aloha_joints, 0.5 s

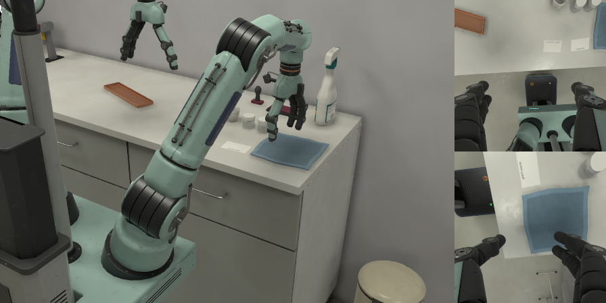R joints -4 24 -2 84 -45 88 -9, 607 -292 119, 0 2 -100, 99 -16 0, 93, tips 0 -60 177, 15 56 178, -15 56 178. L joints -25 17 3 78 -57 116 79, 513 140 285, 0 0 -100, 0 -100 0, 152, tips 0 92 177, 15 -91 178, -15 -91 178. Torso joints 438. Camera -684 -843 766, 77 44 -46, 51 -86 2
[-0.437, 0.292, 0.044, 1.363, -0.998, 2.025, 1.376, 1.00, 0.000, 0.092, 0.177, 0.015, -0.091, 0.178, -0.015, -0.091, 0.178, -0.073, 0.417, -0.037, 1.464, -0.779, 1.530, -0.150, 0.61, 0.000, -0.060, 0.177, 0.015, 0.056, 0.178, -0.015, 0.056, 0.178, 0.438]

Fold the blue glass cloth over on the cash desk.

[-0.438, 0.292, 0.044, 1.363, -0.999, 2.026, 1.376, 1.00, 0.000, 0.092, 0.177, 0.015, -0.091, 0.178, -0.015, -0.091, 0.178, -0.064, 0.467, -0.095, 1.420, -0.730, 1.480, 0.132, 0.50, 0.000, -0.051, 0.177, 0.015, 0.048, 0.178, -0.015, 0.048, 0.178, 0.438]
